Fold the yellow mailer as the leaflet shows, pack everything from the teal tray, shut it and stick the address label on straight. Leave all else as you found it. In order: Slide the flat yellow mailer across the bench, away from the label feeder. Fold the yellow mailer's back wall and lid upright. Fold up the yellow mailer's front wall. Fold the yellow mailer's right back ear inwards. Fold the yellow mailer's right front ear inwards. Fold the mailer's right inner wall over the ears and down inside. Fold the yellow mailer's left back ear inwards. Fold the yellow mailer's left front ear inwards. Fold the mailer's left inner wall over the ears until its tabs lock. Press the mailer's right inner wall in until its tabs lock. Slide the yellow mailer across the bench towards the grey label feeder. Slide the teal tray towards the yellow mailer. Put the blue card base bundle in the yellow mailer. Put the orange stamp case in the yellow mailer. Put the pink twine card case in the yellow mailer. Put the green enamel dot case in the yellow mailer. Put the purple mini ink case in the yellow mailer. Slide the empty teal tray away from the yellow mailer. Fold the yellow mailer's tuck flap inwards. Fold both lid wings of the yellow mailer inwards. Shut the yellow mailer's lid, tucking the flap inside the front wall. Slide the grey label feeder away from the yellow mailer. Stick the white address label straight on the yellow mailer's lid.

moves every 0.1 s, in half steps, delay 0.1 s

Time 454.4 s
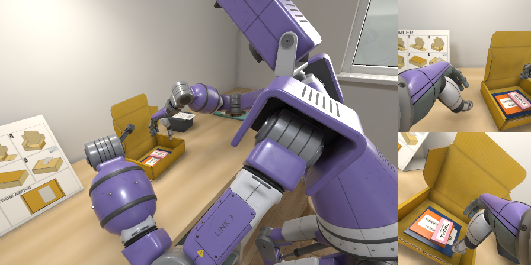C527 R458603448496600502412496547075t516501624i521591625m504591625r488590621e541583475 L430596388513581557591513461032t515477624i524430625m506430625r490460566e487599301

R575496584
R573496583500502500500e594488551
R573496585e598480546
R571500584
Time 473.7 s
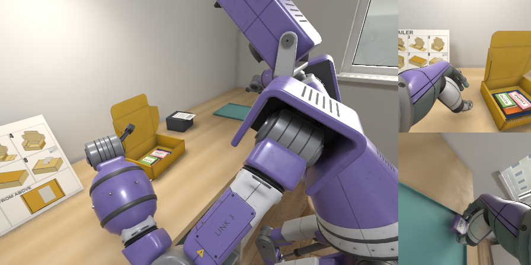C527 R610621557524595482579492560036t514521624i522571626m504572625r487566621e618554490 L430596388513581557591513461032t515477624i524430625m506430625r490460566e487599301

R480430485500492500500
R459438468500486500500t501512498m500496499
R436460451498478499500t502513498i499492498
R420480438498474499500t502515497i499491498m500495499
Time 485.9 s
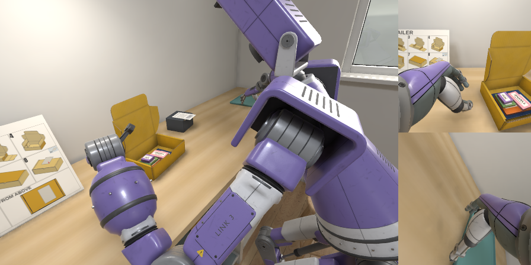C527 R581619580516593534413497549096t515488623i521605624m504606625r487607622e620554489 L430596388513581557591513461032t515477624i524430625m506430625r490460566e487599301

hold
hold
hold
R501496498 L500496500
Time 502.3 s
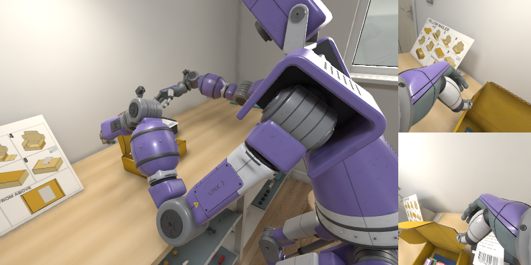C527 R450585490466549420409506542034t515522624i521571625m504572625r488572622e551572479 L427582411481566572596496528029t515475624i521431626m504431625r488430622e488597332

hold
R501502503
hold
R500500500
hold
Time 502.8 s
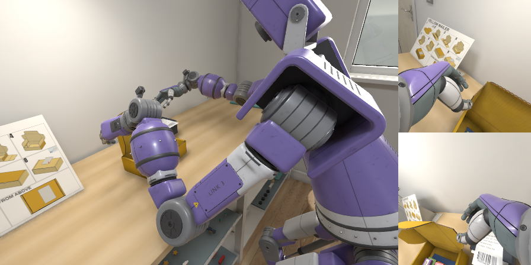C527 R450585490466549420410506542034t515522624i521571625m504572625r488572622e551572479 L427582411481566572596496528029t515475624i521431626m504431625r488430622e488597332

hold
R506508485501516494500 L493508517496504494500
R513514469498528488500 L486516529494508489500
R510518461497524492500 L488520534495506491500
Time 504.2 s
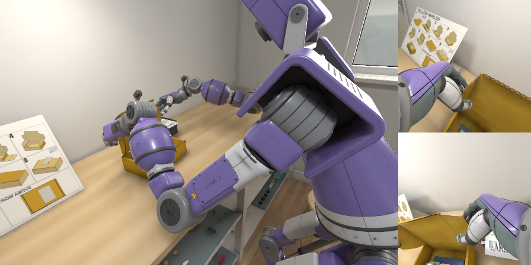C527 R449591480457551426418511556034t515523624i521571625m504572625r488572622e560581479 L425589420487570571597492525029t515475624i521431626m504431625r488430622e487596338

Rt500504500m500496500
Rt500504500i500495500m500496500r500494500 Lt500496500i500506500m500505500r500506500
Rt500504500i500495500m500496500r500494500 Lt500496500i500506500m500505500r500506500
Ri500495500m500496500r500494500 Li500506500m500505500r500506500
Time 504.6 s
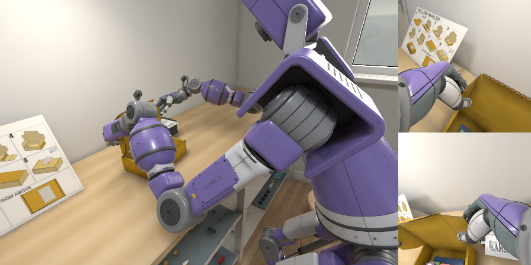C527 R449591480457551426418511556023t515528624i521565625m504566625r488564622e560581479 L425589420487570571596492525016t515469624i521438626m504437625r488439622e487596338

Rt500504500i500495500m500496500r500494500 Lt500496500i500501499m500505500r500506500
Rt500504500i500495500m500496500r500494500 Lt500496500m500505500r500506500
Rt500504500i500495500m500496500r500494500 Lt500496500m500505500r500506500
Rt500504500i500495500m500496500r500494500 Lt500496500i500499500m500505500r500505500
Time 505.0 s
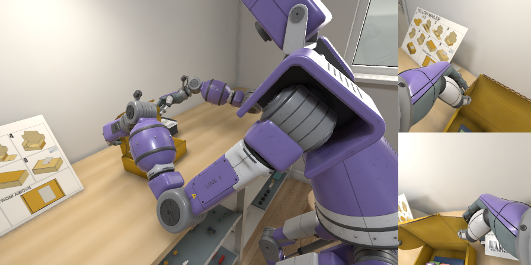C527 R449591480457551426418511556014t515532624i521559625m504562625r488558622e560581479 L425589420487570571596492525009t515465624i521440625m504443625r488445622e487596338

Rt500504500i500495500m500496500r500496499 Lt500496500i500499500m500505500
Rt500504500i500495500m500496500r500500499 Lt500495500m500505500
Rt500504500i500495500m500495500 Lt500497499i500501500m500501499r500499499
Rt500504500m500495500 Lt501493497i500504499m500502498
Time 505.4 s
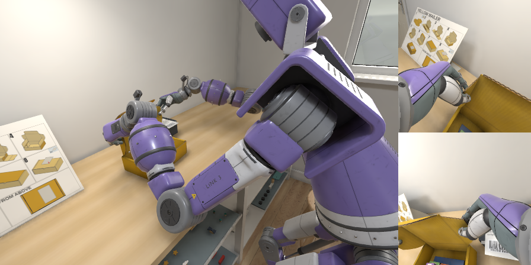C527 R449591480457551426418511556003t515536624i521553626m504556625r487555621e560581479 L425589420487570571596492525005t515462625i521439625m504446627r488449622e487596338

Rt500501500m500495500 Lt501489495i500506498m500504496
Rt500502499i500497499m500501500 Lm500506497
Rt501507498i499495498m500500499 Lt501492497i499505498
Rt501513496i499493497m500499499r500499500 Li499505499
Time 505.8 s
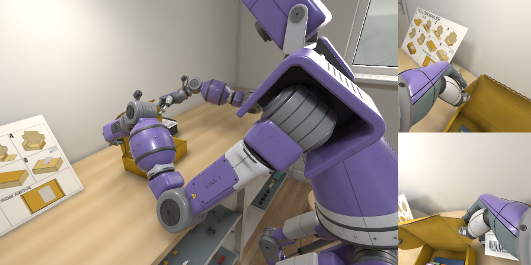C527 R449591480457551426418511556001t515537624i521552626m504554625r487555621e560581479 L424589420487570571596492525001t515459623i521441624m504445625r488448621e487597338

Rt501514496i499492497m500497499 Lt500497499i500502500m500505498
Ri499491497
Rr500498499 Lt500496499
hold
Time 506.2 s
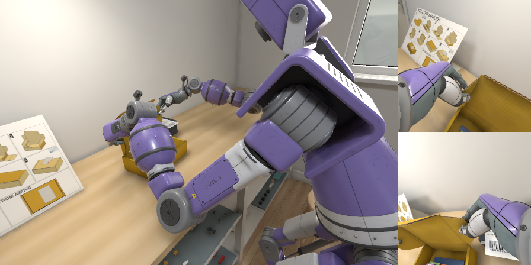C527 R449590480457551426418511556000t515539624i521552626m504554625r487555622e560581479 L425589420487570571596492525002t515460623i521441625m504446625r488448621e487596338

R501502498500504500500 L502502501
R510502491504518502500e535508509 L508504497504500506500
R520502483509532504500e558518512 L514506493507500514500
R525502476511538505500 L517508490510500517500t500494498i500503499
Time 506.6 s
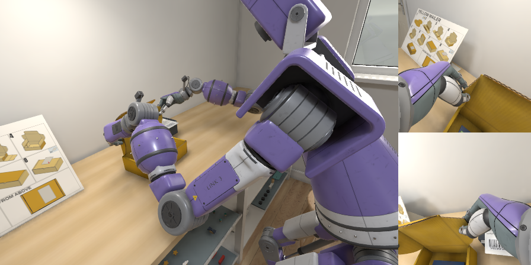C527 R450590479450552431423509563000t515539624i521551626m504554625r487555621e563582479 L425589420485568572597495525002t515460623i521441625m504446625r488448621e488597338

R524502473511540505500 L517510490510500517500t500493498i499504499m501505498
R521502472511540505500 L517510492510498517500t500492497i499505498m501506497
R519504471511540505500 L517512492511496515500
R518506468510540507500t503512496m501496498 L518514493511494515500
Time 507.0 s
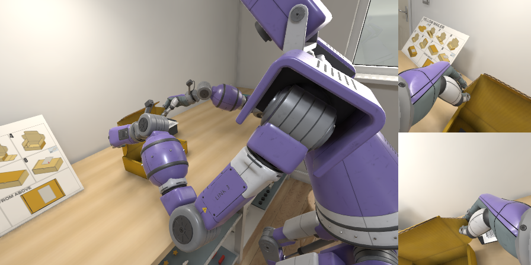C527 R455590475429555456447499585000t514539624i521551626m504555626r487558622e574591476 L429591418474559577596507527001t516459623i520441625m504446625r488448621e496604331

R516508468510536507500 L518514493511492515500e538524481
R514508467508534506500 L518514494509490515500t498493498e540524493
R512510466508536506500 L517516496508486512500e545526506
R511510468508534508500 L518518499509482510500e549526517
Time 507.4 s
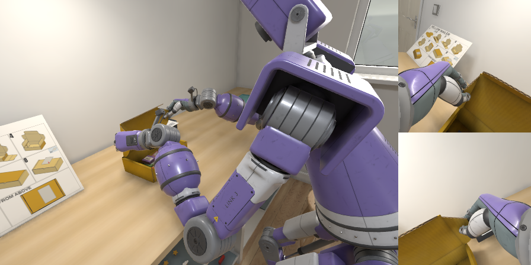C527 R459592471418554480470491595000t514539624i521551626m505555626r487558622e573602465 L432592416462550578592515535001t516459623i520441624m504445625r488448621e505609329

R510512467508530508500 L519518502507480509500e548522520
R508514466507526509500 L517518505506482507500e536516522
R506514466507522509500 L515516511503484503500e525510524
R503514467507520509500 L513514514503486499500e518508529
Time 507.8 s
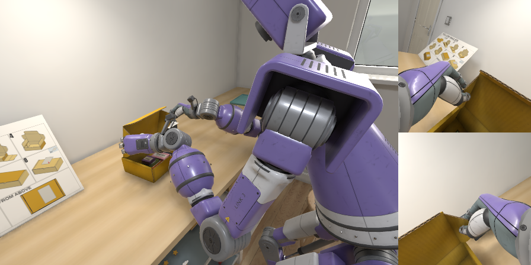C527 R461593466413549497488485598000t515540624i521553626m505554625r487555621e572608455 L435594416450544574586519547001t516459623i520440625m504445625r488448621e511612332

R501514466504520510500 L513512516503488499500t497494497
R494514467501520507500 L513518510502494505500
R490512467500518504500e474508459 L516524504501500513500
R494516473505510504500e491504481 L517530501499504517500
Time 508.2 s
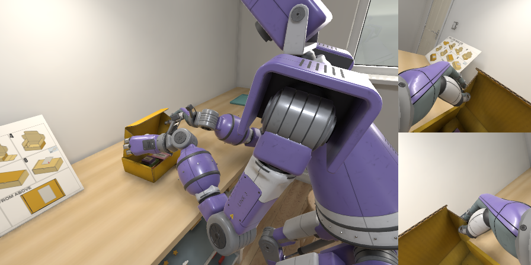C527 R462595461411544512504482598000t516540624i521555627m505552624r487553621e571612444 L437595416442541571581521554003t516459623i520439625m504445626r488448621e516614337

R502518479512500507500e515504495 L515532500499506517500t496494498m500508496
R507522483516496509500t499510496m500500499e530506502 L516532498499506517500
R509524484518494510500 L514532497497506518500
R508524486516494509500 L512534498495504517500
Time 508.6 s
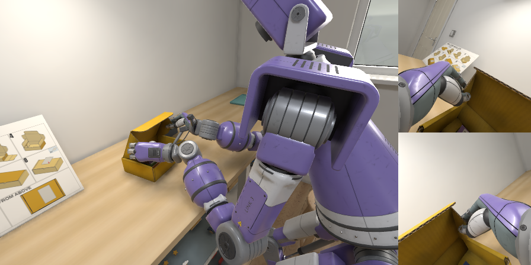C527 R463598459409537518509474596000t517540624i521558628m505552624r487553621e573613442 L440599415438533572578532553002t517459623i520437625m504445625r488448621e521616331

R508524486517494507500t498508497m500499500 L510534498493504517500
R507524488517494505500 L506532496491508516500
R507526490520496504500 L504530495489510515500
R508524492521494502500 L502522496493508510500
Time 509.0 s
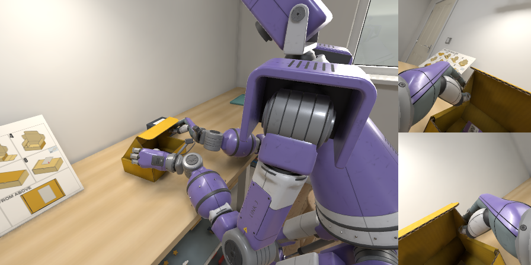C527 R466603457407530521508462592000t517539624i521558628m505551624r487553621e579614442 L442604413436528572575545549002t517459623i520437625m504447624r488448621e524616326

R508524497520490500500
R503516497514492497500 Lt495494498i501510497m501504498
hold
Rt496508497 Li501508498
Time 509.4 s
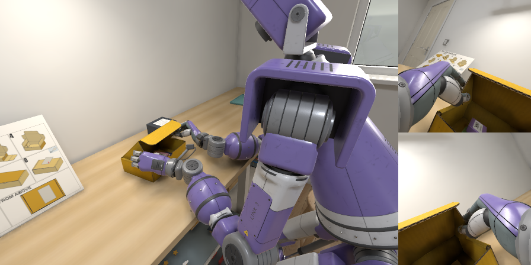C527 R468605457406526521506452587000t518539624i521558628m505551624r487553621e583614445 L442606412437527573574548547002t516460623i521438625m504448624r488448621e524616323

hold
R499506497t496506498i500488496
R498506499t499502499i500496499
R499506502t500499500i500501500m500501500r500501500
R502506505i499501500m500502500r500502500
R503504508t500498500i499501500m500503500r500503500 Li499510497m500503499
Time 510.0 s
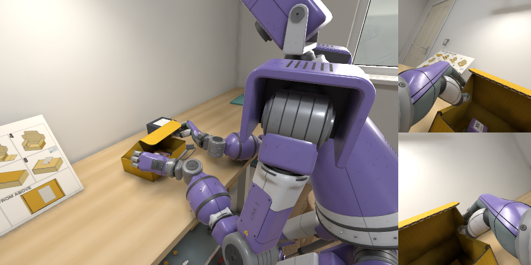C527 R468606457406527521505452587002t518539624i522560628m505551624r487554621e583614445 L442606412437527573574548547002t516460624i521438625m505447624r488448621e524616323

R504502510t500497500i499500499m500503500r500503500 L500500504
R507500509t499494500i499506499m500506500r500506500
R517498501t498488500i500510498m500512501r500511501
R528496490t497484500m500513502r500512501
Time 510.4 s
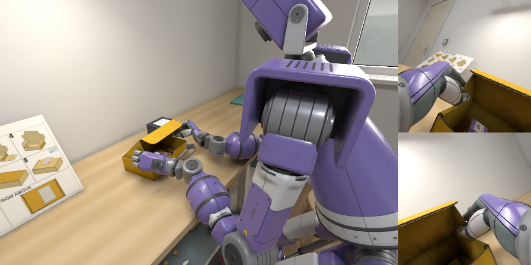C527 R469606459406527520505452587008t519535624i520562627m505555623r487558621e585613446 L442606413437527573575548546001t515460624i521439625m504448624r488448621e524616323

R533494484t497488500i501505499m500510502e527500503
R533494484t498496500i500501499
R531494483t499502500
R528494486i500499500m499501500
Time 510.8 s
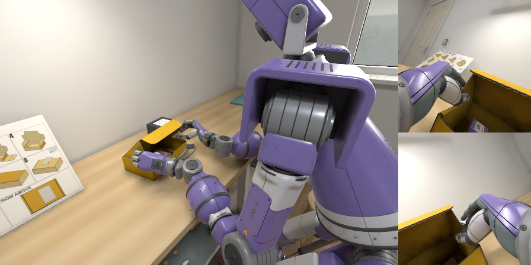C527 R476605456406528520505452587033t515521624i521570625m505568626r487569622e591613446 L442606413437527573575548546001t515460624i521439625m504448624r488448621e524616323

R519496491
hold
hold
hold
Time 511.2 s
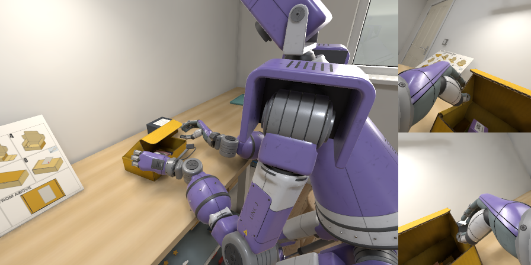C527 R479604454406528520505452587030t515524624i521570626m504569625r487569622e594613446 L442606413437527573575548546001t515460624i521439625m504448624r488448621e524616323

R516484520500498500500t500495500i500505500m500506500r500506500
R530466537502494496500t500489500i500511500m500511500r500511500
R526444535507478483500t500486500i500514500m500514500r500514500e539452586
R511426520512464471500r500510500e526426618
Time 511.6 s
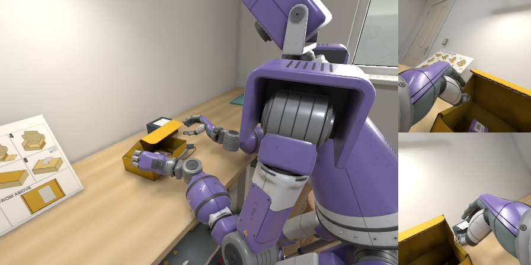C527 R483600459406530517500451587045t515517624i521577626m504577626r487577622e597611450 L442606413437527573575548546001t515460624i521440625m504448624r488448621e524616323

R500416504515456461500e503408627
R491418490512458455500e474402617
R477430473508470449500e421422584
R461440458505480441500e366446550
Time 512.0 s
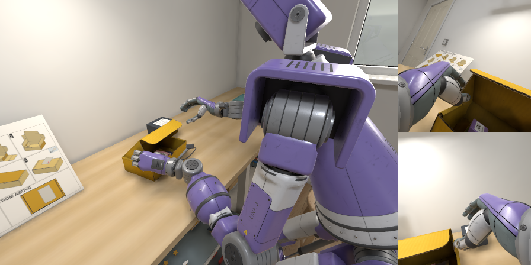C527 R483584458416555495462449577060t515509624i521584626m504584625r487585622e598594474 L442606413437527573575548546001t515460624i521440625m504448624r488448621e524616323

R447458441503484436500e326462515
R440476431501484435500e316460487
R435488427500476439500
R434498426498468443500
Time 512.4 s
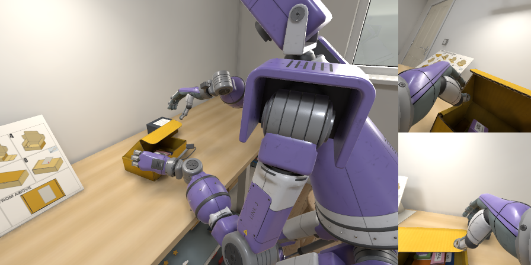C527 R473577446449585488435471570060t515509624i521584626m504584625r487585622e566585479 L442606413437527573574548546001t515460624i521440625m504448624r488448621e524616324

R436508431496462448500 Lt496492497m500501500
R435512433494460452500
R436514436494460454500
R439520439492462457500
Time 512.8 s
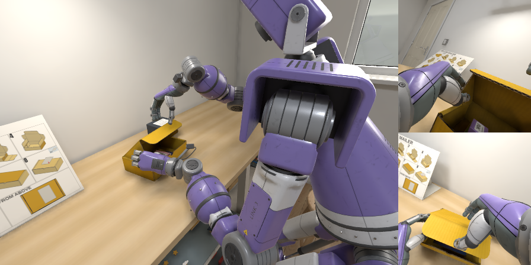C527 R461580431489597477413502549060t515509624i521584626m504584625r487585622e541575470 L442606413437527573575548546001t515460624i521440625m504448625r488448621e524616324

R454528459495474472500e453464467
R471536481497486486500e482476492
R483536499e500496504
R489534506497500501500
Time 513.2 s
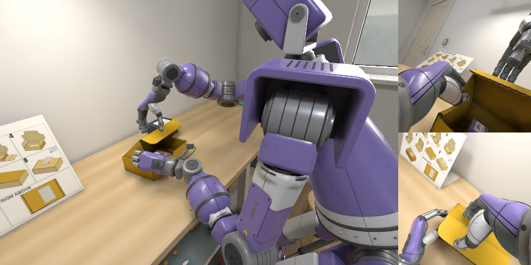C527 R453585423512596474408520533060t515509624i521584626m504584625r487585622e529567463 L442606413437527573575548546001t515460624i520440625m504448625r488448621e524616324

R494520504
R498508504
hold
hold
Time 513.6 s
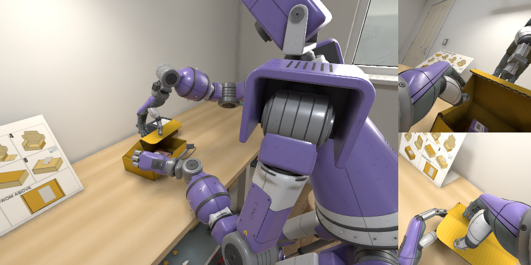C527 R452589424511596473408520533060t515509624i521584626m504584625r487585622e530568463 L442606413437527573575548546001t515460624i520440625m504448625r488448621e524616324

L498500499t497494498i500506498
L497500497t499498500i500502500m500501500
L494500493t500501500i500499500m500499500
L494500489t500501500i500499500m500498500r500498500
L492500488t499502500i500498500m500497500r500497500
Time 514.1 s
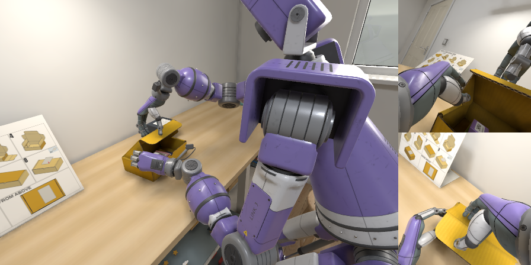C527 R452589424511596473408520533060t515509624i521584626m504584625r487585622e530568463 L441606412437527573575548546003t516462624i521439625m504448625r488448621e523616323

L497500488t499502500i500497500m500497500r500496500
L508498486t499506499i500494500m500492500r500492500
L523494482t499513499i500489500m500486500r500490500
L530494480t499515499i500492500r500489500e516498477
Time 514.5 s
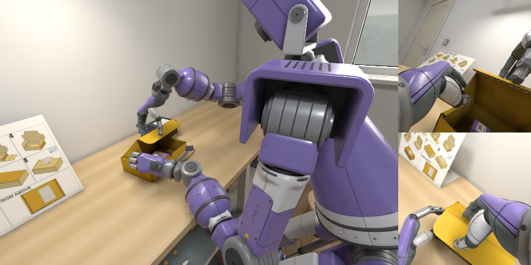C527 R452589424511596473408520533060t515509624i521584626m504584625r487585622e530568463 L442606409438527573575548546013t515466624i521434625m504442625r488441621e524616321

L532494481t500509500i500496500r500491501e517498475
Rm501500500 L529494482t500502501i500501501m500497501e518498477
L527494483i500503501e518498479
L518496488i500503500r500499500e512498488
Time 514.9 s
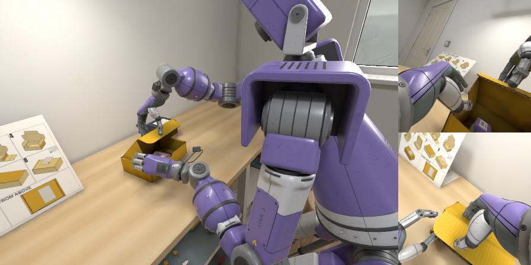C527 R452589424511596473408520533060t515509624i521584626m504585625r487585622e530568463 L448604405438527573575548546032t515477624i521428626m504431625r488431622e528615315

Le504500495
hold
hold
L486488477t500502500i500497500m500498500r500498500
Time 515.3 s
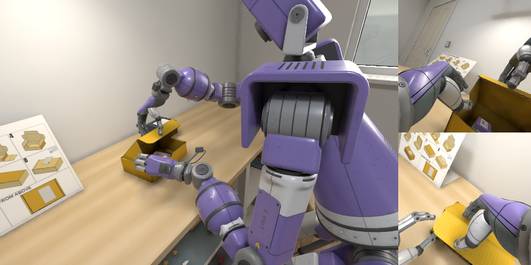C527 R452589424511596473408520533060t515509624i521584626m504585625r487585622e530568463 L450604404438527573575548546030t515476625i521431625m504431626r488430622e529615313

L469480456498502499500t500507500i500492500m500492500r500492500
L439478459495518496500t500513500i500487500m500487500r500487500e436462436
Rm499499499 L415478481491534492500t500517500i500484500m500483500r500485500e393438429
L398480500481546488500t500518500i500483500m500483500r500483500e356406430
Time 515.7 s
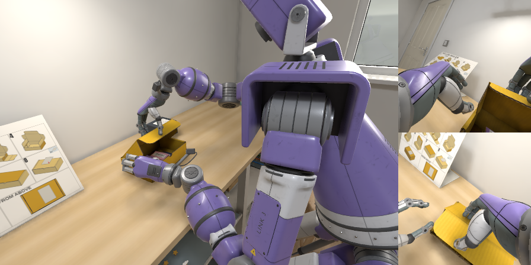C527 R452589424511596473408520533061t515509624i521584626m504585626r487585622e530568463 L441600398444530577579548538049t515485625i521421625m504421626r487420622e524612306

L400486516475550483500e343380444
L420492520466542477500
L438498519459528474500
Rm500499501 L453504519451520473500
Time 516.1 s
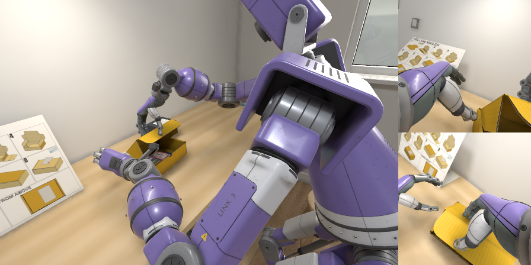C527 R452589424511596473408520533060t515509624i521584626m504585624r487585622e530568463 L424599402475551582592540503078t515500625i521407625m504407626r487406622e494590296

L463510521446516473500
L472518525445518477500
L477524534441526479500
L488534538449536487500
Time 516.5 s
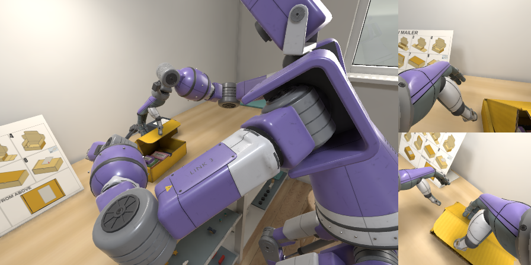C527 R452589424511596473408520533060t515509624i521584626m504585625r487585622e530568463 L417604407499583555596517476078t515500625i521407625m504407626r487406622e472565305

L497540542460550498500
R501502498m500499500 L507548540473558506500
L510546539486562513500
L515548537494564515500
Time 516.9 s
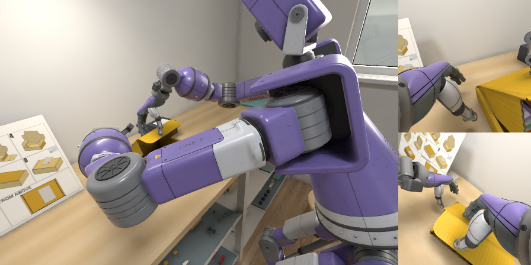C527 R452589424511596474408520533060t515509624i521584626m504584625r487585622e530568463 L418614414513593533578511438078t515500625i521407625m504407626r487406622e467561319

L516550535497564516500
L514540528499550513500
L507520514501526509500
hold
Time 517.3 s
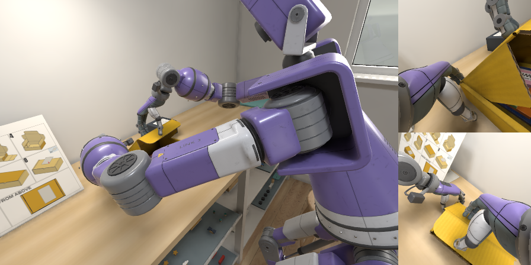C527 R452589424511596473408520533060t515509624i521584626m504584625r487585622e530568463 L421621420515595527551515416078t515500625i521407625m504407626r487406622e468567327

Rm501499500
hold
hold
R502512494509504515500 L508502501
R505522487518506529500 L517506501498502499500
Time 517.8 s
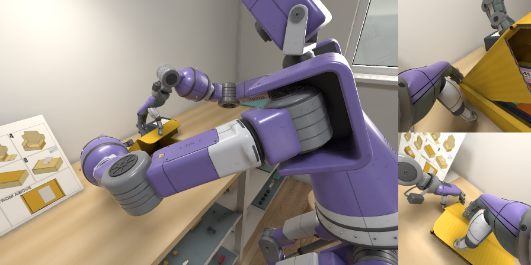C527 R452589424511596473408520533060t515509624i521584626m504584625r487585622e530568463 L421621420515595527551516416078t515500625i521407625m504407626r487406622e468567327

R510530487519504532500 L523506501498504499500
R511532489518502529500 L521506502500504500500
R509536495517500527500m499500500 L513504501
R504536495515500526500
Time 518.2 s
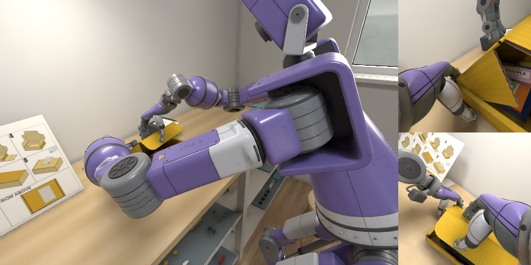C527 R453595422488598487407493537061t515508624i521584626m505584625r487585622e537577465 L425623420516595526549515414079t515500625i520406625m504407626r487406622e468567325

R500534500514500523500t501502501m499500501 Li501501500
R497534503511500520500 L502500501500502500500
R491534505510500517500t501503500m500501500
R491532505507500514500t500506500i500498500m500498500r500496500
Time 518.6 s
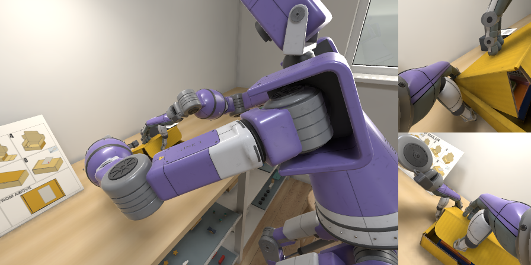C527 R453601422474597496409477536062t515507625i521584626m504584626r487585622e541581466 L425623420516595526549515414079t515500625i521406625m504407626r487406622e468567325

R497532501507500514500t500509499i500497499m500498499r500494500e517516501
R505530498508500512500i500497500r500495500
R505522498505500509500 Li501502501
Rt501507500
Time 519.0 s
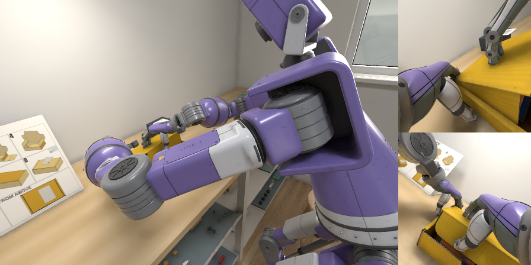C527 R452606422465594501412467534061t515508624i521583625m504584625r487580622e544585466 L425622420516595526549515414079t515500625i521406625m504407626r487406622e468567325

hold
hold
R503504497497500492500t500505500i500499500r500499500 Li501503501
R510506491491500485500t500502500m500499500 Li501504501
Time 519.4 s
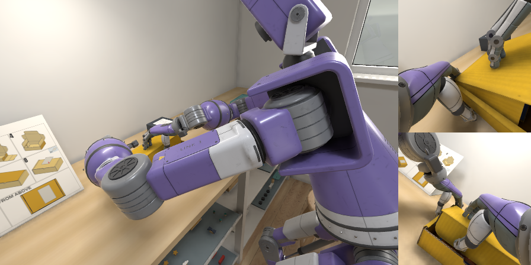C527 R453607422463593502413465533060t515508624i521583626m504584625r487580622e545586466 L425622420516595526549515414079t515500625i521405626m504407626r487406622e468567325

R513508490489500480500t500499500i500501500m500500499r500501500 Li501504500
R515510491487500479500t500499500m500501500r500501500
R515512491490500483500t500498500i500502500 Li500501500
R515512491492500488500 Li500498500
